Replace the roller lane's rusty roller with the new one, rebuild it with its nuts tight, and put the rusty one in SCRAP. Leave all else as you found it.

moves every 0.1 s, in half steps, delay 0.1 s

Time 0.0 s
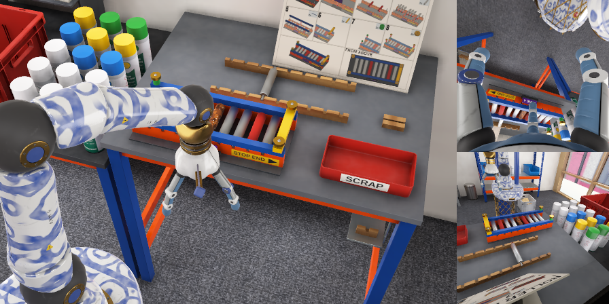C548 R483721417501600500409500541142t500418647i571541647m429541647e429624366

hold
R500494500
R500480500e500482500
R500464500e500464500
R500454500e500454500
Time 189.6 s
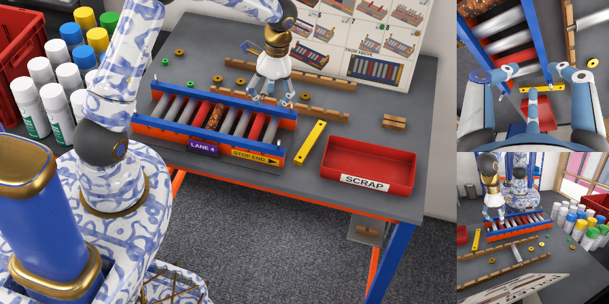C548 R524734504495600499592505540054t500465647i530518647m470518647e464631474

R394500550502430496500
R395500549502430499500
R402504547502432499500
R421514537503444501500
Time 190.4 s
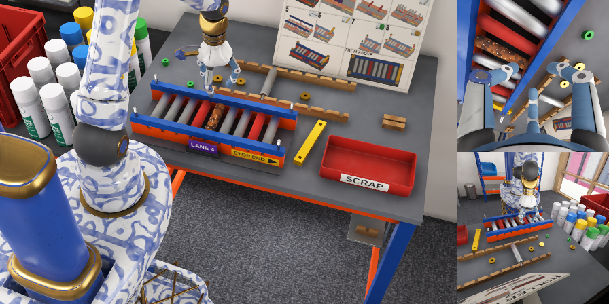C548 R488738521500600500529500596054t500465647i530518647m470518647e449624471

hold
R500500500500500500500
hold
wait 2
R499518503
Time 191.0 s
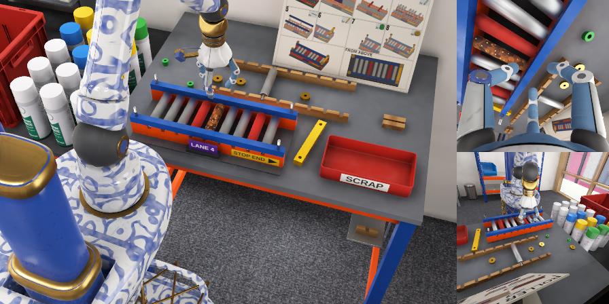C548 R488739521500600500529500596054t500465647i530518647m470518647e449624472

R499538506
R500542507
R499532503e503516522
R500524500
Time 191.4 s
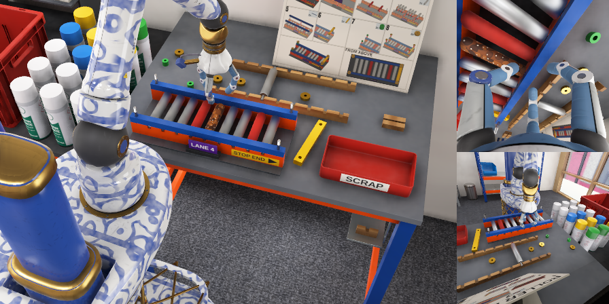C548 R488746523500600500529500596054t500465647i530518647m470518647e451627476

R500518500
R500510500
hold
hold
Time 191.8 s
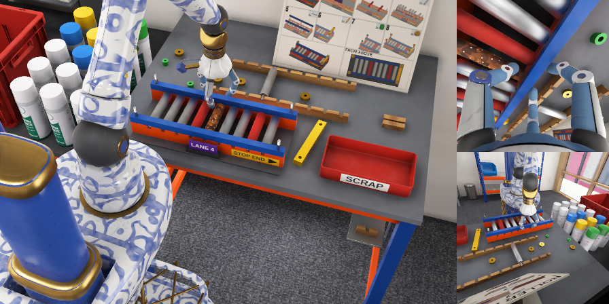C548 R488749523500600500529500596054t500465647i530518647m470518647e451629478

hold
Rt500522500i489494500m511494500
Rt500524500
Rt500526497
Rt500515497i493494499m506495499
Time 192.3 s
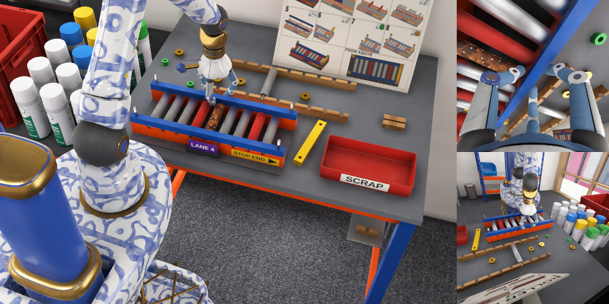C548 R488749523500600500529500596033t500482648i523514647m477514647e451629478

Rt500523492i492491497m507492498
Rt500529486i490487495m509488496
Rt500535480i489484493m510485494
Rt500538472i488480490m511481491
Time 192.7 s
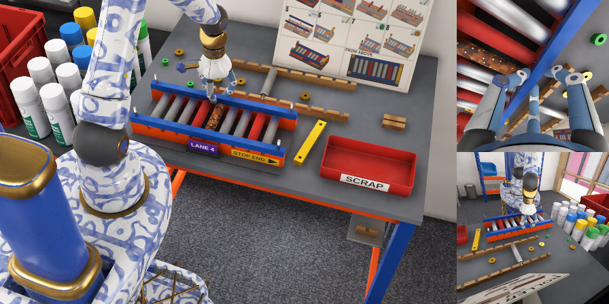C548 R488749522500600500529500596028t500488649i521516648m479516648e451629478

Rt500540466i488476489m512477489
hold
hold
hold
R501492502
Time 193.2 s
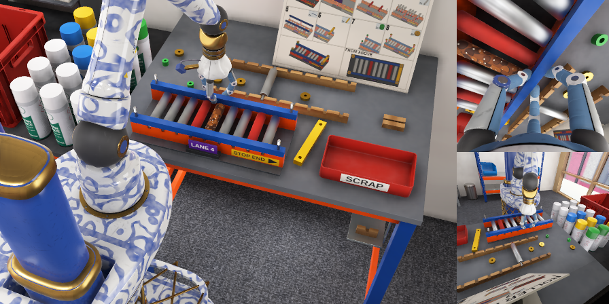C548 R488749522500600500529500596026t500490648i521517647m479517647e451629478

R499484498
R499470498t500508496i499492499m501492499
R500460500t500511493i498487498m502487498
R500456500t500516489i497481496m503481497
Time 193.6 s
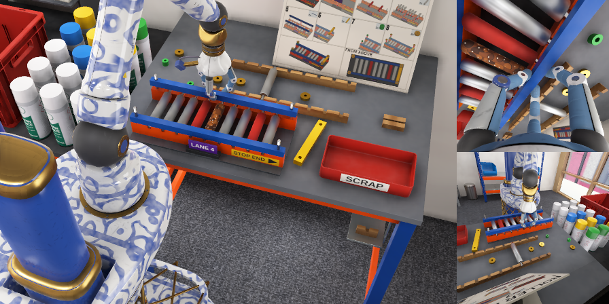C548 R488745522500600500529500596028t500489648i521518648m479518647e450627476

R500452500t500523485i495477494m505477495
R501452497t500529480i494474492m507474492
R501456497t500534475i493471490m508472490
R500474500
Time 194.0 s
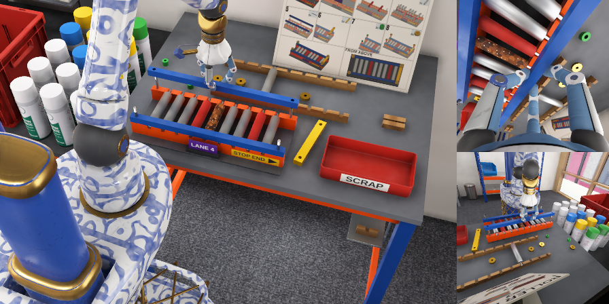C548 R488735521500600500529500596027t500486648i521514647m479514648e448624471

hold
hold
R500498500
R500494500
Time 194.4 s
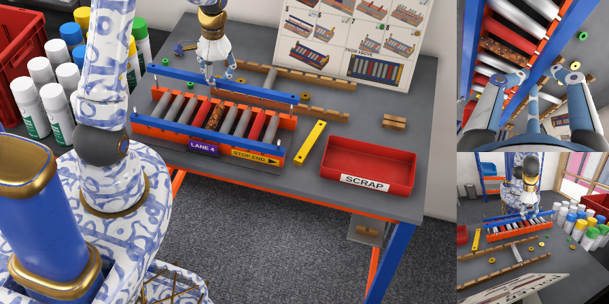C548 R488733522500600500529500596027t500487648i521513647m479514648e447623469

R496480505500496500500
R491466511500492500500
R481462525500486500500
R470466542499480498500
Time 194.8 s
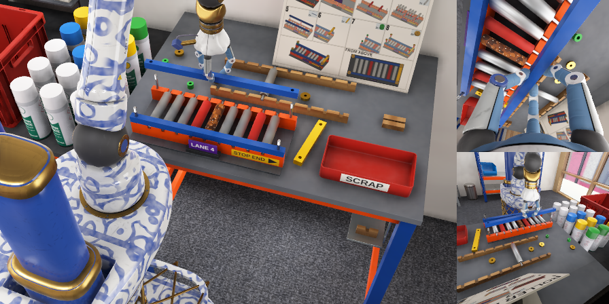C548 R487730523500600500527500596027t500487648i521513647m479514648e447622468

R457476558499474498500
R451486567500472500500
R449494575500470500500
R453498577500468500500
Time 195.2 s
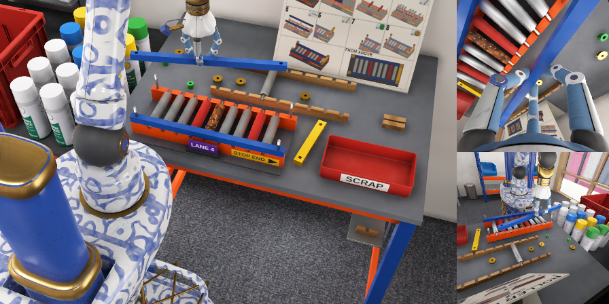C548 R477724536500600500507500600027t500487648i521513647m479514648e444623471

R462500579502468499500
R473500581502470499500
R486498582502472499500
R495498585502470499500
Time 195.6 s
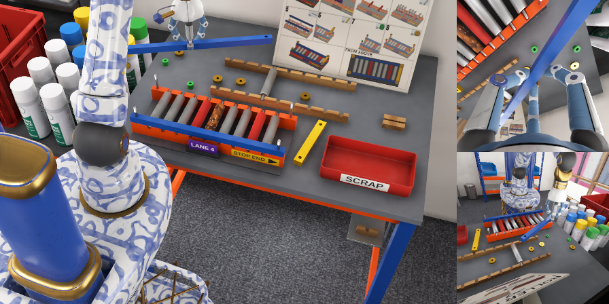C548 R469724553501600499484501599027t500487648i521513647m479514648e443629481

R504500582502472499500
R511502577503474501500
R516508566503476501500
R516516559502478499500
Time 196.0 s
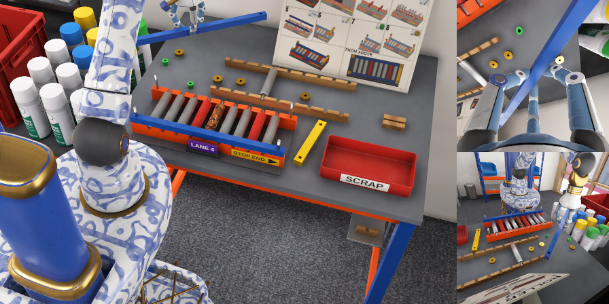C548 R470725570501600500464501593027t500487648i522513647m479514648e446641493

R513528552502478499500
R509538542503480501500
R509548535502478499500
R509556528503478498500
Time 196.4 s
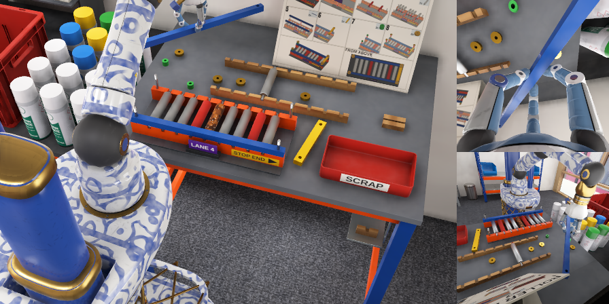C548 R473732580501600500450501586027t500486648i522513647m479514648e450654502

R505568521503480498500
R502572513503484501500
R502566506
R501554502502498499500
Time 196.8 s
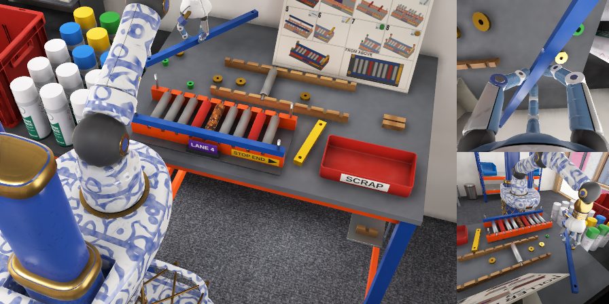C548 R473746585501600501438500579027t500486648i522513647m479514648e452664507

R500530500
hold
hold
hold
hold
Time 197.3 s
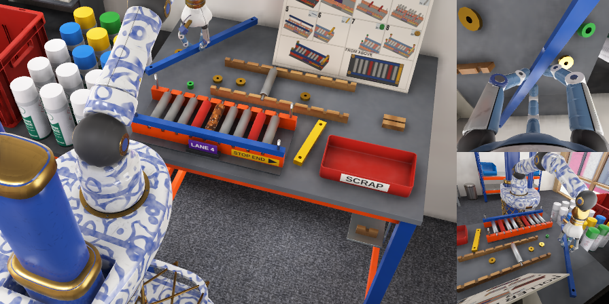C548 R474752585502600501438500579027t500486648i522513647m479514648e452667508

R500516500
R500536500
R500540500
R501532502
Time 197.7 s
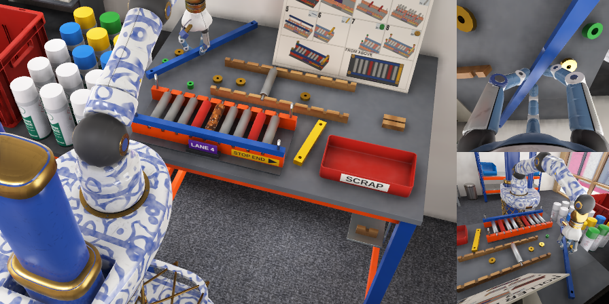C548 R474757585502600501438500579027t500486648i522513647m479514648e452669509

R500522500
R500512500
hold
R500502500
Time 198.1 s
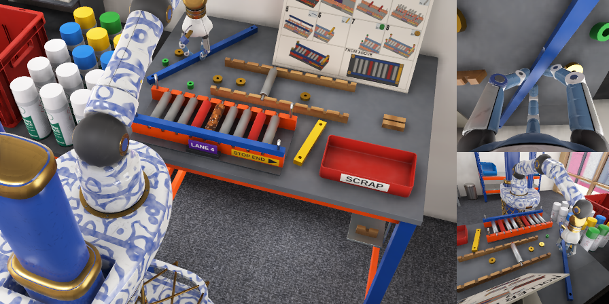C548 R474761585502600502438500579026t500486648i522513647m479514648e452672510

hold
Rt500516494i497497499m502496498
hold
Rt500505498i499498499m501498499
Rt500498500i501497500m500497500
Rt500497500i502497500m499497500
R500502500t500497499i502498500m498498500
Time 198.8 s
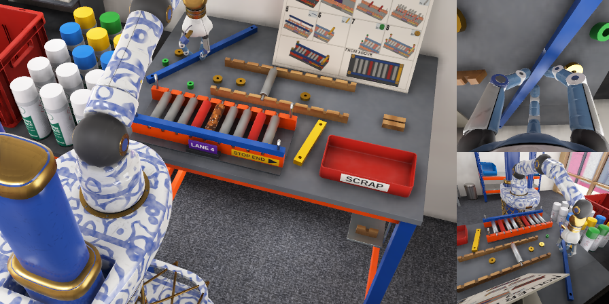C548 R474761585502600502438500579029t500486648i521516648m479517648e452672510

R500502500t500498499i503499500m497499500
Rt500494499i506501500m495501500
Rt500484499i511504499m490503499
R500500500t500482499i513506499m487505499
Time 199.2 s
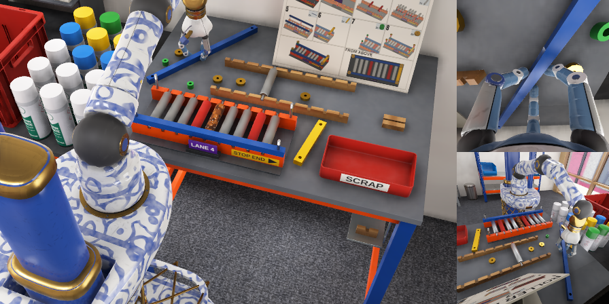C548 R474761585502600502438500579035t500482648i525515648m476516648e452673510

Rt500488499i508504499m492503499
Ri502501500m498501500
R500496500i498499500m503499500
R500478500i496498500m504498500
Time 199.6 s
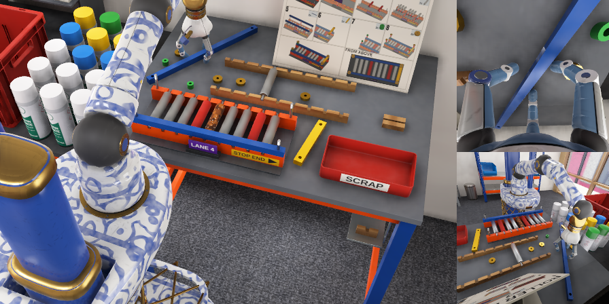C548 R474762585502600502438500579061t500465647i535520647m466520647e452673510

R501458497i496498500
R500452483500504500500
R503458462498512501500
R505464432498520501500
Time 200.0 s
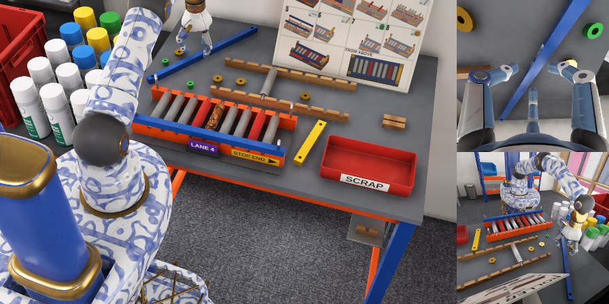C548 R474756585502600502439500579056t500465646i532518647m469518647e452667508

R508470408498526501500e487400448
R508474391498532501500
R509478385498532501500
R510480382498532501500
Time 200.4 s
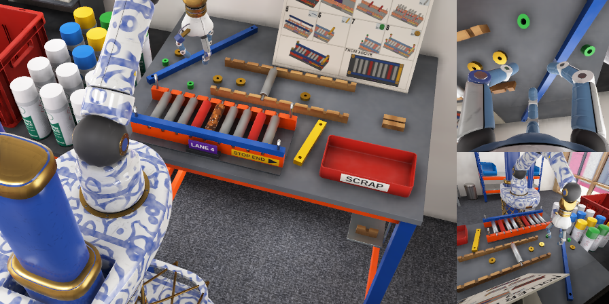C548 R475748566502600502455499589055t500465646i531518647m470518647e450647498

R509480381497534502500
R508480383497534502500
R508482383497534502500
R510482382497534502500
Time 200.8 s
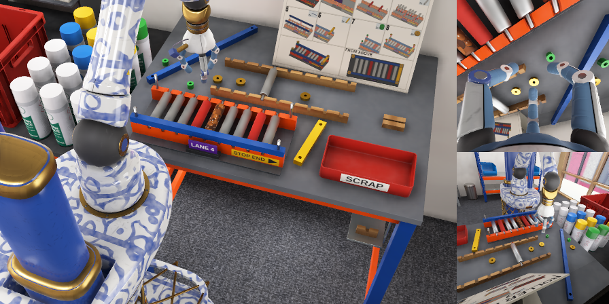C548 R478744541501600502477499597055t500464646i531518647m470518647e449631483

R510482382497534502500
R509480385497532499500
R509482385497532499500
R509484385497532502500
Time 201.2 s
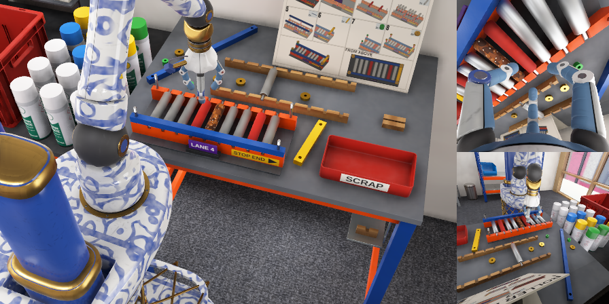C548 R480741517501600501502499600055t500464646i531518647m470518647e446621467

R509486392497530502500
R508490408498526501500
R507498428498520501500
R505504458498512501500
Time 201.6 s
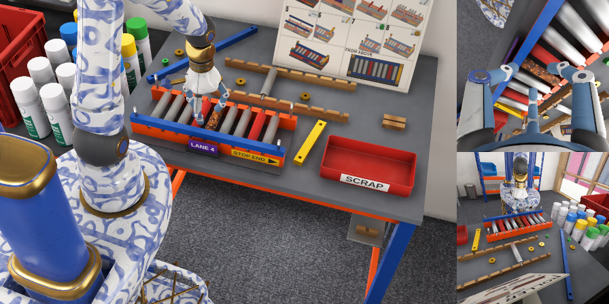C548 R481738496500600501521499598055t500464646i531518647m470518647e444615453

R503508479497506499500
hold
hold
hold
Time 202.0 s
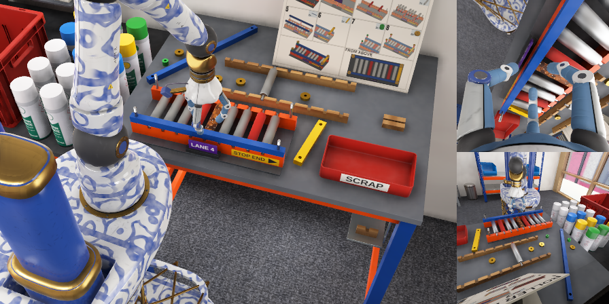C548 R482739488500600500529500596055t500464646i531518647m470518647e444615450

hold
hold
R500520500
R499538498
R497542499
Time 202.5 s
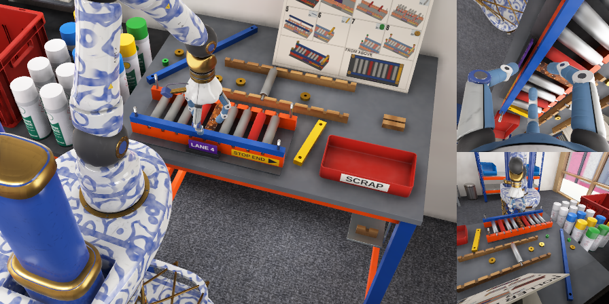C548 R482740488500600500529500596055t500464646i531518647m470518647e444615452

R497534499
R500524500
R500516500
R500510500
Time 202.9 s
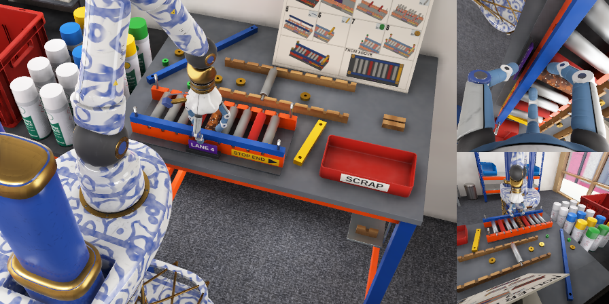C548 R482747488500600500529500596055t500464646i531518647m470518647e448618458

hold
hold
Rt500510500i496498500m509495500
Rt500523501i501500500m510494500
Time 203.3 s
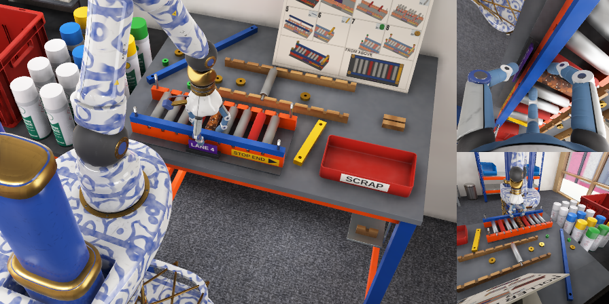C548 R482749488500600500529500596054t500464646i530518647m470518647e448618459

Rt500523500i490494500
Rt500521497m506496499
Rt500517496m507494499
Rt500525490i491493498m509491497
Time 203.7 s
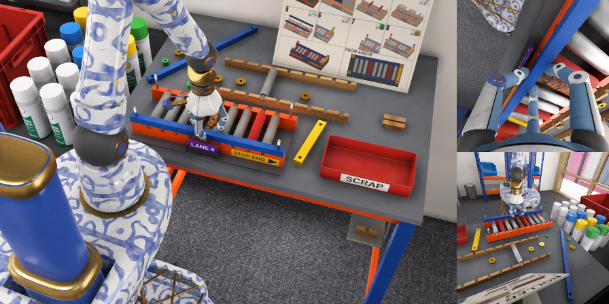C548 R482749488500600500529500596031t500485648i524515647m478515647e448618459

Rt500532484i489489497m510488496
Rt500536477i486485494m511484493
Rt500539471i485480492m512480491
Rt500540464i484475489m512475489
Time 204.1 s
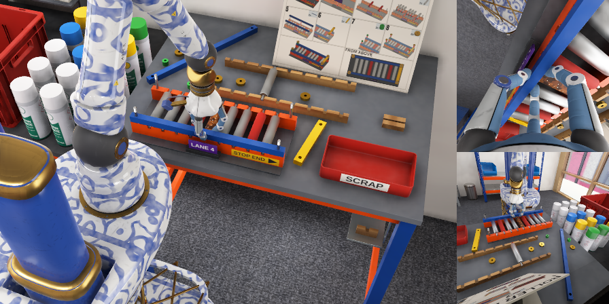C548 R482749487500600500529500596027t500490649i521517648m479517648e448618459

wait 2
R501494502t500510494i498490497m502491498
R501484497t500515490i498486494m502487496
R499472496t500521486i497481492m503482495
R498462497t500527482i495478491m505479493
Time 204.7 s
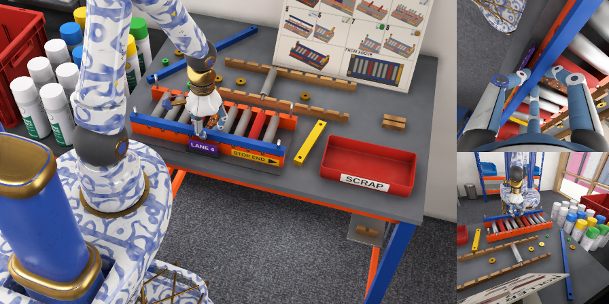C548 R482748487500600500529500596028t500488648i521516647m479516647e448617457

R499456498t500532478i494474491m506476492
R499454498t500536475i492471491m507472491
R501452497
R501456497
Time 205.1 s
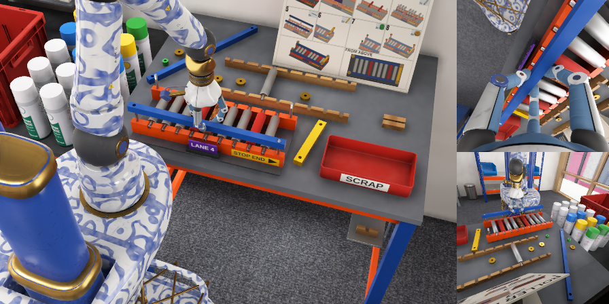C548 R482739487500600500529500596027t500488647i521516646m479515647e443615450

R500474500t500510496i498495500m502495499
R501490502t500517493i496492500m503492499
Rt500524488i495489499m504489498
R500498500t500530482i493484496m505484496
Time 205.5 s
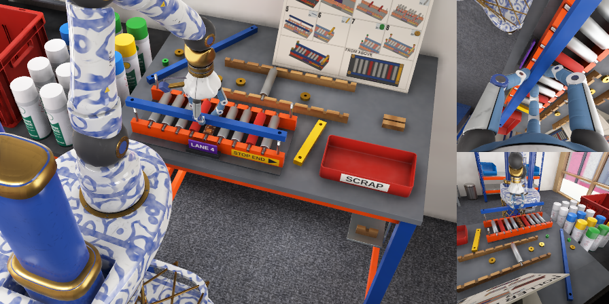C548 R482733486500600500529500596028t500487648i522516648m479516648e441613445

R498496501t500534476i492479493m506480493
R500478510500496500500t500537471i491474490m508475491
R502462521500488500500
R502460539500476500500
